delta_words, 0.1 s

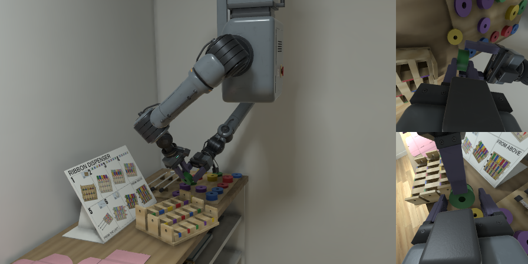R -56 542 1683, -61 53 -59, -69 0 72, 76. L -75 520 1665, 38 85 36, 61 -53 59, 26. Base. Camera 677, -1 20 98, 100 3 0

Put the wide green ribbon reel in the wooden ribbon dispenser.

R up 1 open 1 L up 1 close 26 B500500500
